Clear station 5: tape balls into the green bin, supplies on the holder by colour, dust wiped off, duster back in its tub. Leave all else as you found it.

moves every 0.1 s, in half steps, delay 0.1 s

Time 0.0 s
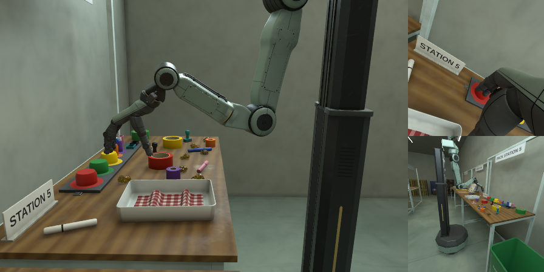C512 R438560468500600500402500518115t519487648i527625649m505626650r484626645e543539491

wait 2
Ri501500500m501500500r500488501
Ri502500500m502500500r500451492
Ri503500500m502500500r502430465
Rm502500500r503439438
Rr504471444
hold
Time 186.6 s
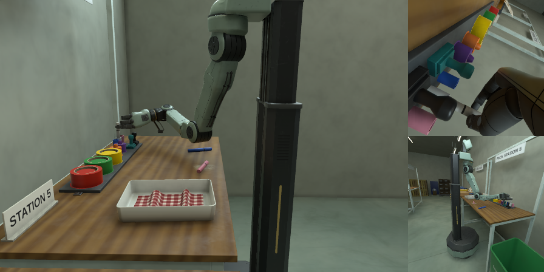C512 R388569623404521516482495402003t520541648i521572650m508554576r487551567e493566572

R500498498t499500500i500501500
Rt500499500
R500498500
Rt500499500i500501500
Rt500499500
Rt500494500i499505500m500500501r500499501
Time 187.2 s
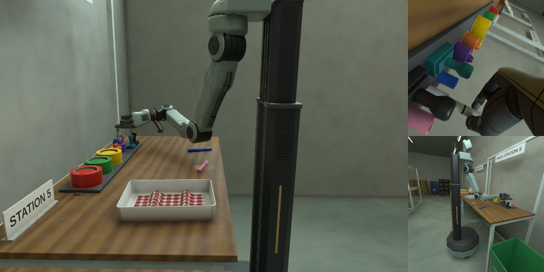C512 R388569622404521516482495402006t520539648i521574650m508554576r487551567e493566572

Ri499505500m500498505r500498506
Rt500495500m500496507r500497508
Rm500500506r500498508
R500494500m500500504r500499506
R500466500m500500503r500500504
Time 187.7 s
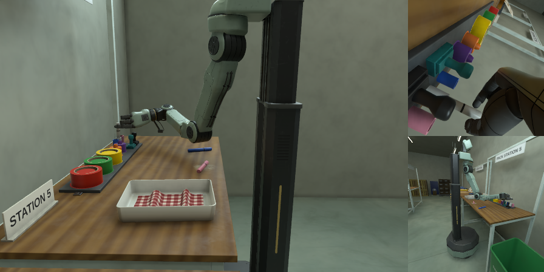C512 R388569622404521516482495402013t520533648i520580650m508551582r487548575e493566572

R500436500m500500503
R500426498m500500503
R500432498r500500501
R500460500m499500503
R500488500
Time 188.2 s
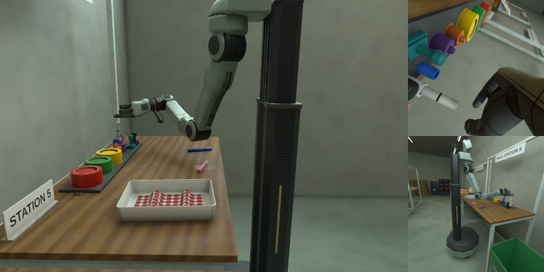C512 R388554622404521517482496402014t520533648i520580650m508552586r487548579e492564574

Rm500501502
Rm500501502
R500500500m500501501
B500500499
B497500493
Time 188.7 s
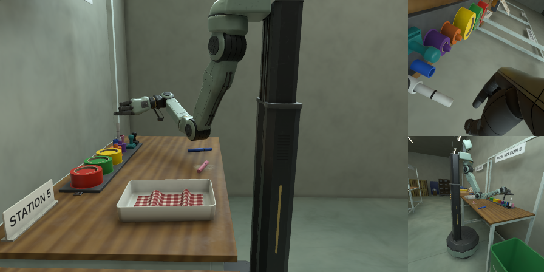C512 R388552622404521516482495402014t520533648i520580650m508552589r487548580e491564574

B491500481
B484500468
R508498503 B479501456
B475501448
B473501445
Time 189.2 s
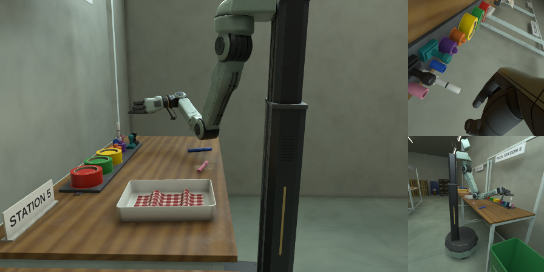C512 R408553639406521527471495404014t520533648i520580650m508552589r487548580e502564578

B473501445
B475501447
B477501452
B481501461
B487501474
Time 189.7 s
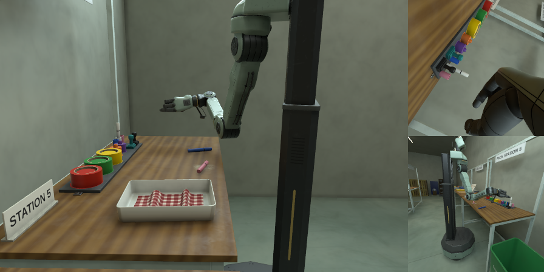C512 R446552661413521545453495412014t520533648i520580650m508552589r487548580e527564584

R496500499 B494500488
R492502499 B494500497
R492502499 B486500500
B473500500
R510494498500500502500 B461500499
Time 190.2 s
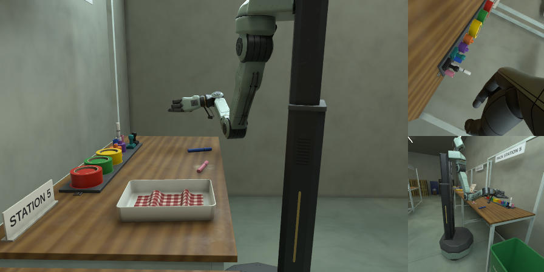C512 R455553663415521548450495414014t520533648i520580650m508553589r487548580e536564583

B453500499
B450500499
B453500498
B459500498
B469500499
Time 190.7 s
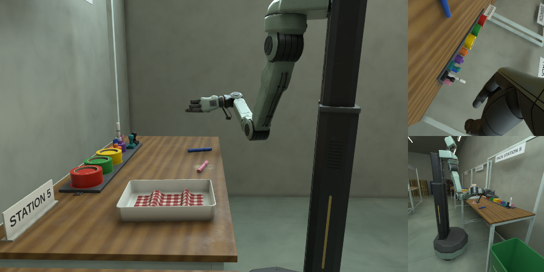C512 R482552654415521549449495414014t520533648i520580650m508552589r487548580e559564575

B481500499
hold
hold
hold
hold
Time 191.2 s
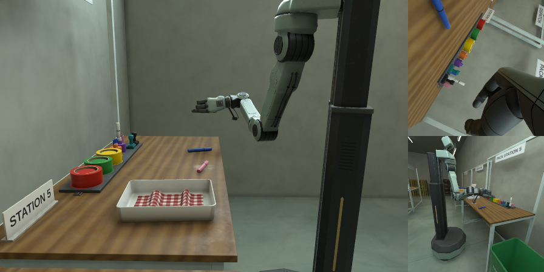C512 R488553652415521549449495414014t520533648i520580650m508553589r487548580e568564571

hold
hold
R498500500
hold
hold
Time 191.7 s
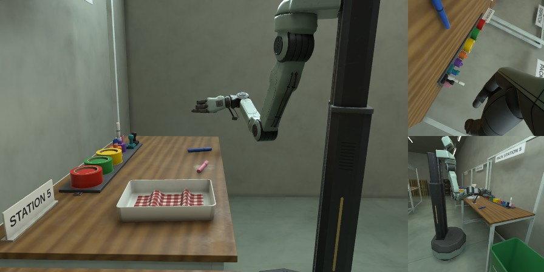C512 R488552652415521549449495414014t520533648i520580650m508552589r487548580e568564571

hold
R504504486482510497500t500498500i500502500
R504508472463518492500
R505510464453524491500t500498500
R508510461449528490500
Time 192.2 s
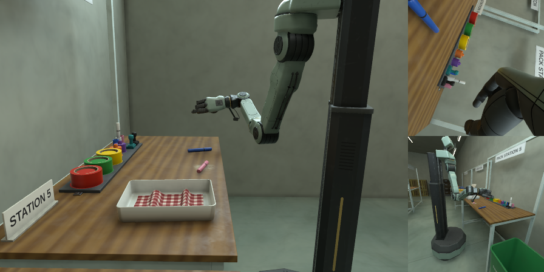C512 R489554648421533551441481421016t519531648i520581650m508553589r487548580e568566568

R510512461447530490500
R512512463445532492500
R512514461445534492500
R512514461444536494500
R512514461446538496500
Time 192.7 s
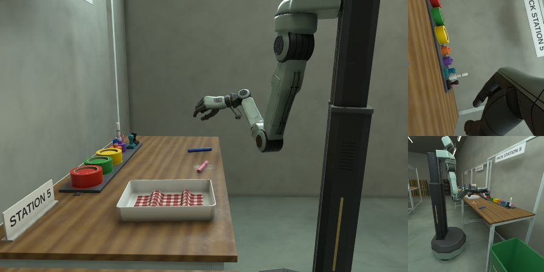C512 R493559637442566547419456461017t519531648i520581650m508553589r487548580e570572555

R512514463446540496500
R512516463446540496500
R513516466448542498500
R513516468450544498500
R513518468449544500500
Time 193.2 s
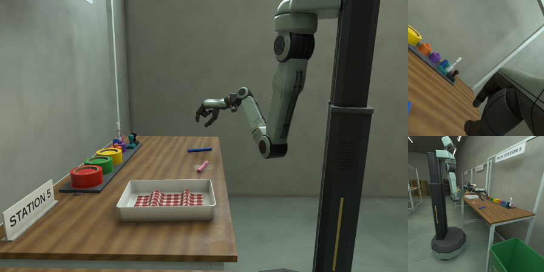C512 R497565627459587526414453520017t519531648i520581650m508553589r487548580e571575543

R513518470451544503500
R514518472451546503500
R516518474453548505500
R516520474453548505500
R516520476454548507500
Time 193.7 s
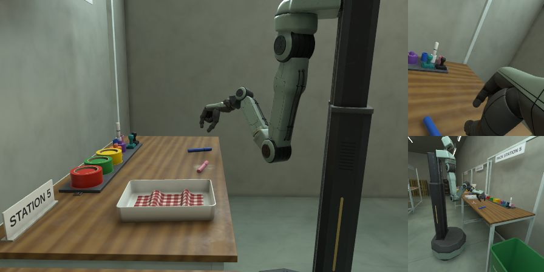C512 R501570618461592501437473573017t519531648i520581650m508553589r487548580e572577535

R515522478456548508500
R515526482465540507500
R510530485473530506500
R505520491485518504500
R502508498
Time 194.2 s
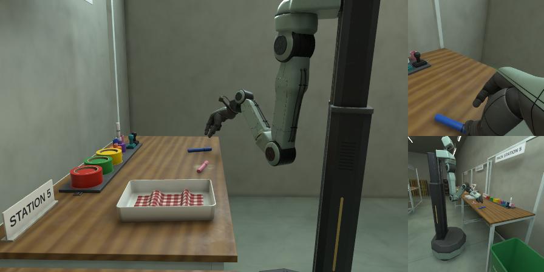C512 R505577612452587486470499595017t519531648i520581650m508553589r487548580e575578528

hold
hold
R500524500498500500500
R500548500
R500560498500500498500
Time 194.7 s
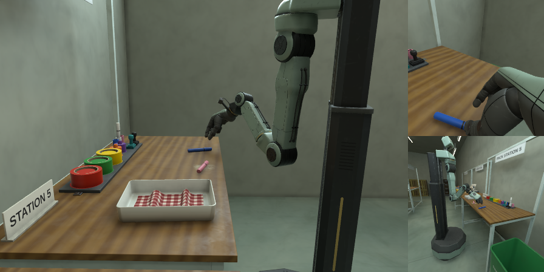C512 R505581612452586485471500596017t519531648i520581650m508553589r487548580e575578526

R500560498t500502500i500498500
R498552500t500505500i500494500
R500538500t500508500i501491500
R500520500t500510500
Rt500503500i501494500
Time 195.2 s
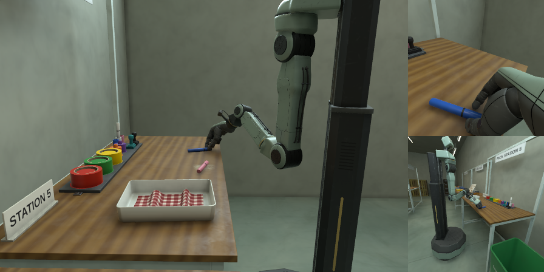C512 R505594612453587485471500596008t519537649i521575650m508553589r487548580e578578520

Rt500503500i500496500
Rt500502499i500496499
Rt501507498i501493498m500500497r500501497
Rt501508497i501493497m500500496r500500496
Rt501509498i502492498
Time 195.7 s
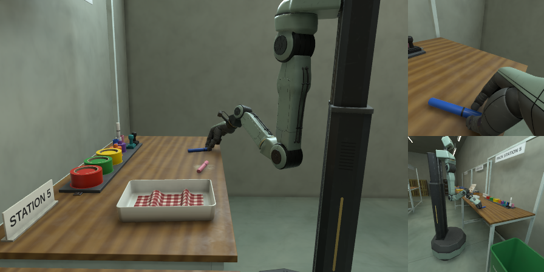C512 R505595612453587486471500596003t520540648i521571650m508553588r487549578e579578519

Rm500500496r500500497
Ri501491498m500500496r500500497
Rt501509498i501490497m500500496r500500497
R500496502t501510497m500500496r500501497
R491468507506498499500t501511497i501490497m500500496r500501497
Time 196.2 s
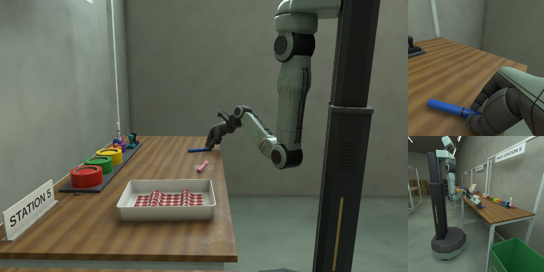C512 R505594612453587486471500596002t519540649i522570650m508553582r487549573e579578519

R478434515514498498500i501489497r500501497
R457416530529496496500t502512497i502488496m500500497r500501497
R439412543541492494500m500501497r500501497
R426414547546490493500r500501498
R418418544548492493500t502514496i502487496r500501499
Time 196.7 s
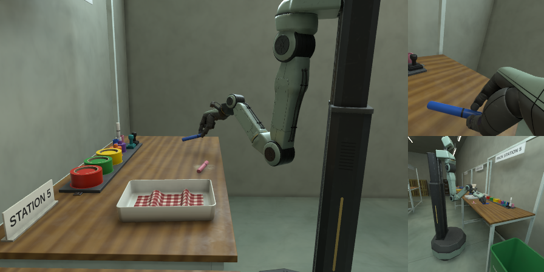C512 R494575620456590506466477591002t519540649i522570650m508554577r487550568e573578528

R409426541550492489500t502515495i502486495
R402438536550492487500t502516495i502485495
R391452528549492485500
R382466519549492481500
R375476507546492477500
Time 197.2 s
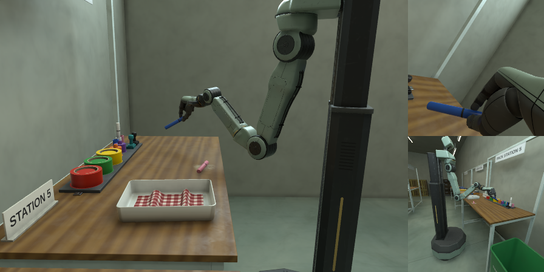C512 R467557632466583544454445570002t519541648i522570651m508554576r487551568e558574539

R373486495542490474500
R373492483539488471500
R373498473535488471500
R376500463531486468500
R380502452529484466500
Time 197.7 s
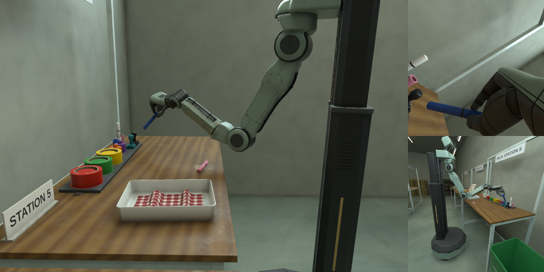C512 R432553630482569570432440542002t519541648i522570651m508554576r487551568e537567543

R383504442529484466500
R388506439527484466500
R390506435523482465500
R399508434521482467500
R421518446518484472500t503515495
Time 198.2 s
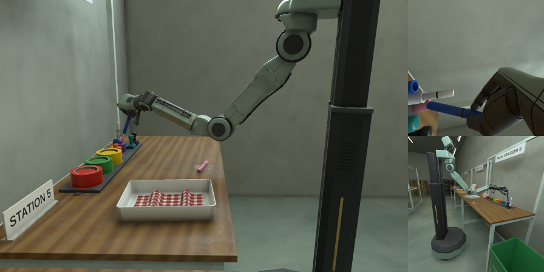C512 R401553614492553584410459517002t519541648i522570651m508554576r487551568e516555540

R445526463511488479500
R474520482505494491500
hold
R502504500
hold
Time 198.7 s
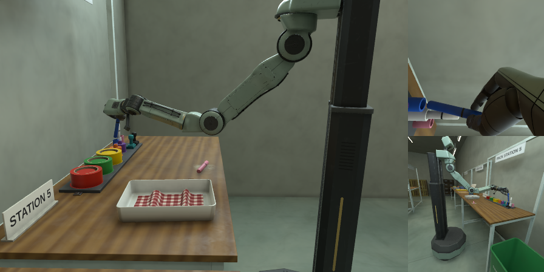C512 R391556608492547588405470508002t519541648i522570651m508554576r487551568e508548537

hold
hold
R500502502
R502502502
hold
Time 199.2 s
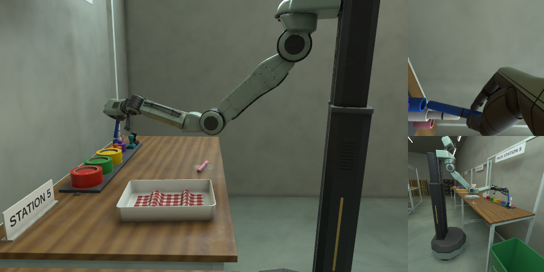C512 R391556608492547588405469508002t519541648i522570651m508554576r487551568e508548537

hold
hold
R500500500495498503500
R500502500493498507500
hold
Rt504515495
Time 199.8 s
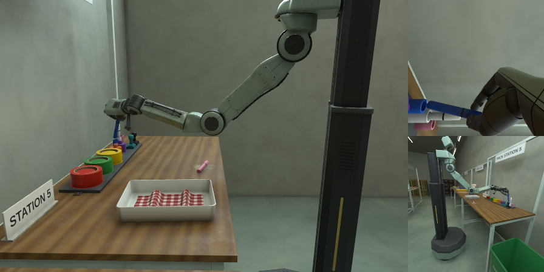C512 R391557608490549586406467508002t519541648i522570651m508554576r487551568e509549538

hold
hold
hold
R500498500
hold
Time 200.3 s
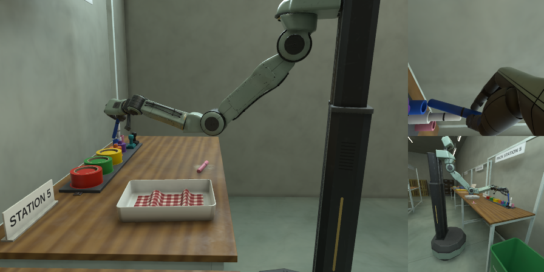C512 R391557608490550586406467508002t520541648i522570651m508554576r487551568e509549538

R500498498
hold
hold
hold
R502500502498500498500
R502500502501500496500
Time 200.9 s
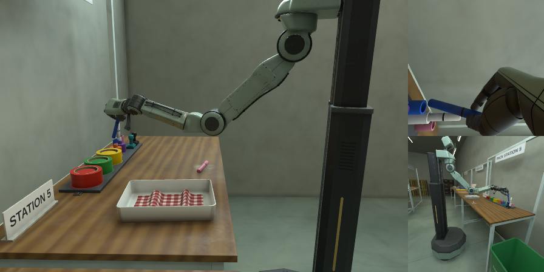C512 R391557608490550586406467508002t520541648i522570651m508554576r487551568e509549538

R502502502501500496500
R502508500
R500508500
R500508500
R502504500t502514496i502484494
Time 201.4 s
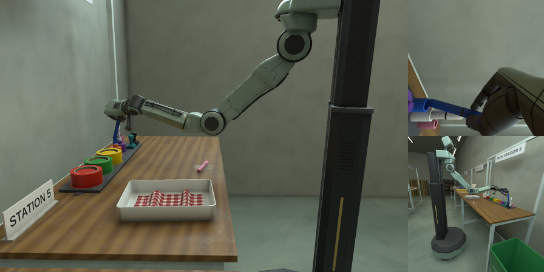C512 R391558608491550586405469508002t520541648i522570651m508554576r487551568e509549538

R504504499
R506502499
R506502499
R506502501
R506502501
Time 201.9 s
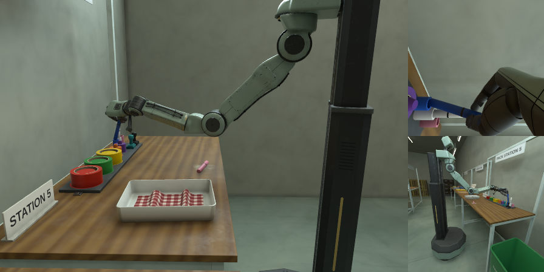C512 R392559608491550586405469508002t520540649i521570650m508554576r487551568e510550538

R504502501500500498500
R500504500501500496500
R494506499501500494500
R492506501499500492500
R490504500499500492500
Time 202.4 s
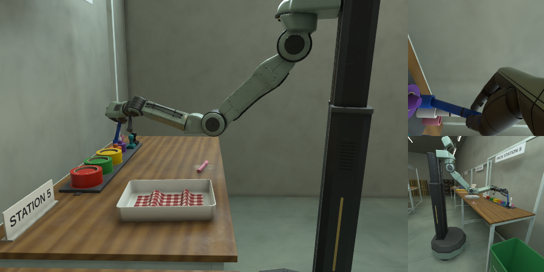C512 R392560608493550586404473508002t520540649i521569650m508554576r487551568e509550538

R490504500499500492500
R490506500499500492500
R490506500499500492500
R490506500499500492500
R490506500499500492500
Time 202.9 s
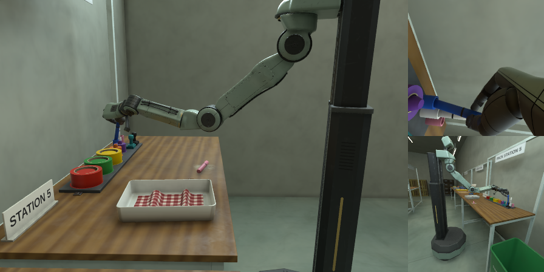C512 R390562608497551586402481508002t520540649i521569650m508554576r487551568e505545538

R490506499499500492500
R492508499499500492500t501516495i502485495
R492506501499500492500
R492506501497500491500
R492506501499500494500
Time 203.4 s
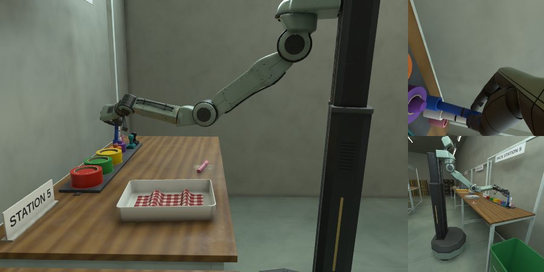C512 R387564608502552586401489508002t520541649i521570650m508554576r487551568e501540539

R492508501499500494500
R494510499499498494500
R494508499499498496500
R496510501499500496500
R498508502
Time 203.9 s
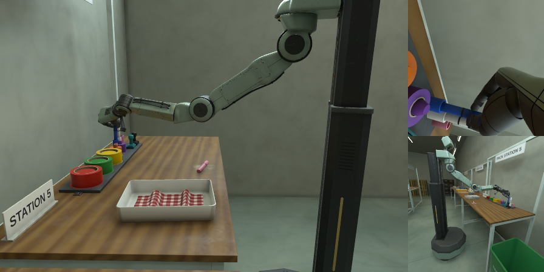C512 R385566608504552585400495508002t519541648i521570650m508554576r487551568e498536539

R500510500
R500510500
hold
hold
Rt502513496i502487495
R500498500t501505498i501495498
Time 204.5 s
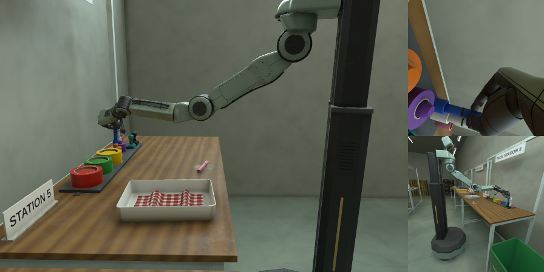C512 R385568609504552585400495508002t519541648i521570650m508554576r487551568e497534540

Rt500499500i500501500
hold
Ri500501500
Rt500499500
Rt500498500i499502500
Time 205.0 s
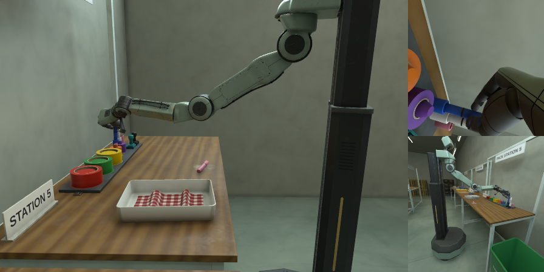C512 R385568609504552585400495508005t519539649i521572651m508554576r487551568e497534540

Rt500494500i499507500m500500502r500499502
Rt500493500i499508500m500498505r500499506
Rt500496500m500496507r500499506
Rm500500506r500499507
Rm500500504r500499506
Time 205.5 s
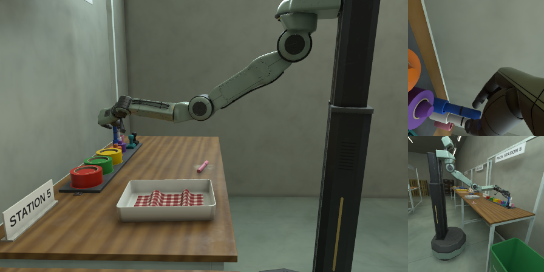C512 R385568609504552585400495508014t519532649i520579650m508552581r487550573e497534540

Rm500500503r500499505
Rm500500503r500499503
Rm500500503
Rm500500503
Rm500500503
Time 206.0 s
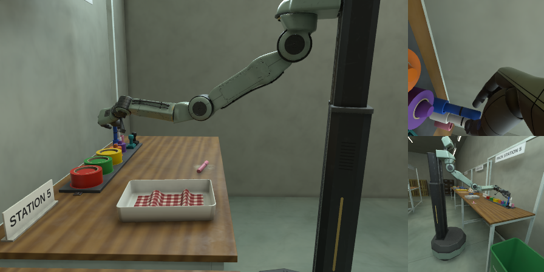C512 R385568609504552585400495508015t519532649i520580650m508552586r487548579e497534540

Rm500501502
hold
hold
hold
hold
